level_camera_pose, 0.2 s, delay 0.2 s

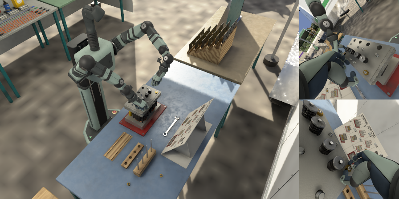R -71 1232 1037, -1 100 0, 97 1 -25, 11, tips 14 22 91, 15 56 92, 6 36 61, -8 34 54. L 32 1148 1193, 0 100 0, 71 0 70, 15, tips 14 -20 91, 14 -58 91, 5 -37 63, -8 -34 55. Base. Camera 1428, -1 74 68, 100 1 0
R482808509499600500597501475011t500500500i500500500m500500500r500500500 L508787548500600500571500570015t500500500i500500500m500500500r500500500 B500500500

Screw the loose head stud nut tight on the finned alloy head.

R482808509500600500580501561011r500500501 L508787548500600500571500570014t499500499i500500501r500500499
